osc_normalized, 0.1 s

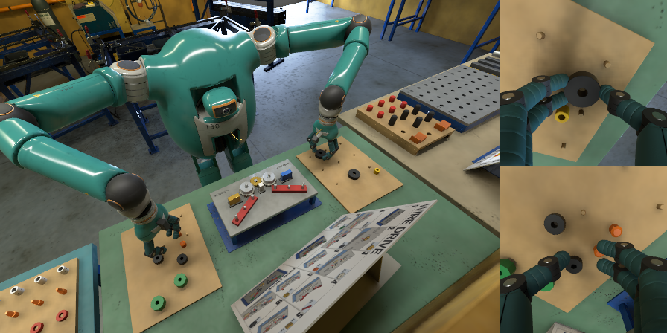R 446 -311 66, -1 0 -100, -69 72 1, 29, tips 0 -24 145, 12 22 147, -12 22 147. L 354 291 24, -1 0 -100, -94 -34 0, 31, tips 0 25 145, 12 -24 146, -12 -24 146. Base. Camera 809 -193 650, -62 26 -74, 46 89 -7

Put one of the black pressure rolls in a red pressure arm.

[0.000, 0.000, 0.000, 0.000, 0.000, 0.000, 0.54, 0.000, 0.000, 0.000, 0.000, 0.000, 0.000, 0.000, 0.000, 0.000, 0.011, -0.044, 0.107, 0.000, -0.001, 0.014, 0.74, 0.000, 0.000, 0.000, 0.000, 0.007, -0.006, 0.000, 0.000, 0.000, 0.000, 0.000, 0.000]
